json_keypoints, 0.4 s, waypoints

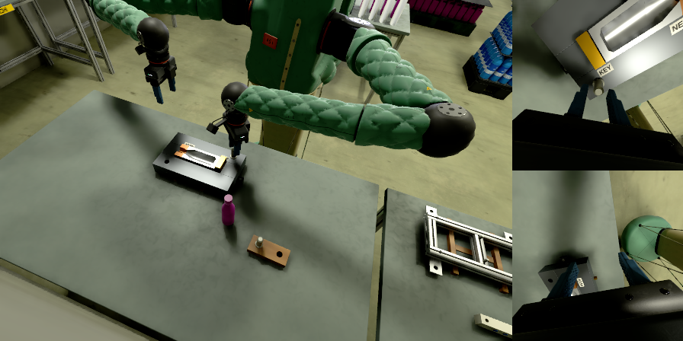R 540 -255 169, 0 1 -100, -99 -15 0, 71. L 571 51 96, 1 0 -100, -60 -80 -1, 33. Base. Camera 1098 354 763, -57 -23 -79, -48 87 9
{"right": {"points": [539.5, -256.2, 289.2, 584.8, -248.8, 169.4, 495.1, -262.1, 169.0]}, "left": {"points": [569.9, 50.5, 215.8, 555.1, 29.4, 95.6, 586.9, 71.7, 95.9]}, "base": [0.0, 0.0, 0.000]}

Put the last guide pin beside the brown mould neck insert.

{"right": {"points": [539.1, -256.4, 289.4, 584.4, -249.0, 169.6, 494.7, -262.3, 169.2]}, "left": {"points": [619.8, 100.0, 252.1, 603.2, 77.2, 131.9, 638.1, 123.3, 132.3]}}
